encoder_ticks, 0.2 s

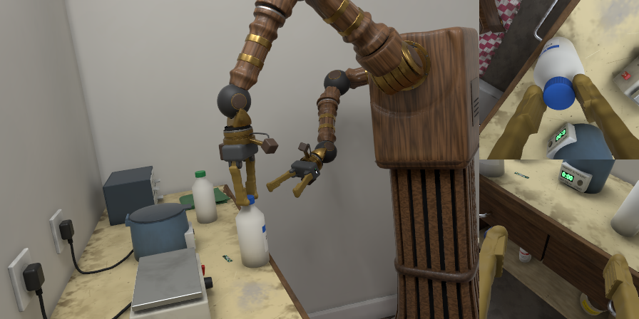R joints 88 -15 46 88 148 -36 -43, 373 269 73, 29 90 -34, 95 -30 1, 100. L joints 155 35 -47 106 -3 -32 -44, 278 586 159, 0 0 -100, -15 99 0, 30. Torso joints 378. Camera -245 1298 417, 59 -79 -19, -81 -57 -13
3044,1877,2573,3052,3734,1634,1556,100,3808,2441,1516,3251,2014,1686,1542,30,378

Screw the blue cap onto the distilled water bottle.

3044,1876,2574,3050,3735,1636,1557,100,3861,2496,1538,3250,1853,1680,1302,0,378
